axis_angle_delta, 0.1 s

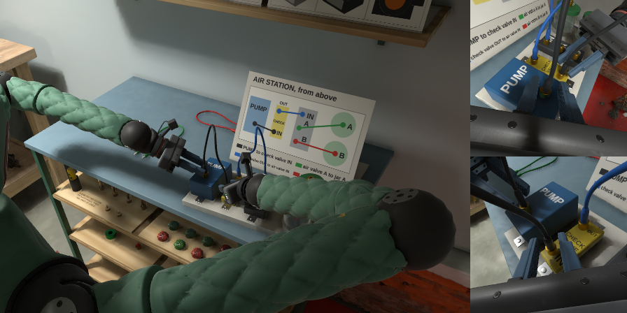R 658 -39 82, 26 82 -52, 95 -30 0, 29. L 646 52 115, 46 -73 -50, -84 -54 0, 29. Base. Camera -58 -732 941, 59 54 -60, 65 -76 -5

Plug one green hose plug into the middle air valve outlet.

right position: -0.2 -0.9 0.4
left position: -0.5 0.8 0.4
base: 0.0 0.0 0.0
